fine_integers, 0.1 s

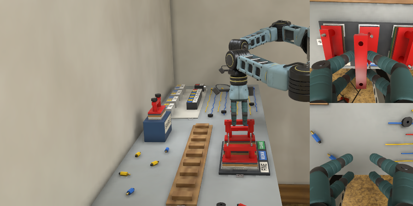R 392 -269 131, 0 0 -100, 1 -100 0, 27, tips 19 -22 131, 19 22 131, -19 22 131, -19 -21 132. L 393 235 149, 0 0 -100, 1 -100 0, 14, tips 19 14 130, 19 -16 130, -19 -15 131, -19 15 130. Base. Camera 393 1741 596, 19 -95 -24, -98 -18 -6
39163,-26910,13138,-31411,-115,-18,2697,1855,-2152,13067,1857,2165,13096,-1857,2171,13130,-1857,-2147,13153,39310,23456,14948,31377,110,-25,1384,1854,1427,13016,1857,-1577,13047,-1857,-1533,13077,-1857,1475,13043,0,0,0

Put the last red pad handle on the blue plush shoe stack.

39158,-26925,13137,-31415,-114,-16,2716,1855,-2096,13068,1857,2148,13092,-1857,2128,13122,-1857,-2157,13148,39357,22966,14874,31422,45,-32,11,1854,-9,12378,1857,818,11815,-1857,1000,11767,-1857,-836,11876,1,-17,0
